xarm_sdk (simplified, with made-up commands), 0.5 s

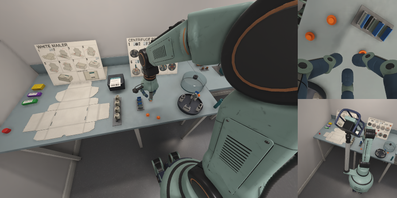R 397 76 1011, 1 1 -100, 99 -12 0, 17, tips 0 -17 147, 14 9 146, -14 9 147. Base. Head -17 53. Camera 45 188 1477, 57 -18 -80, -29 -96 0
arm.set_servo_cartesian([397.5, 76.2, 1011.2, 179.7, -0.3, 83.0])
arm.set_gripper_position(103)
arm.move_thumb(0.0, -16.8, 146.6)
arm.move_index(13.7, 8.6, 146.3)
arm.move_middle(-14.4, 8.6, 146.7)
base.move(0.0, 0.0, 0.0)
head.move(-17.0, 53.1)

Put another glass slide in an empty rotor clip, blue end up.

arm.set_servo_cartesian([397.8, 76.7, 1011.1, 179.7, -0.3, 83.0])
arm.set_gripper_position(108)
arm.move_thumb(0.0, -17.5, 146.5)
arm.move_index(14.2, 9.3, 145.7)
arm.move_middle(-13.8, 9.2, 146.0)
base.move(7.9, 56.7, 0.0)
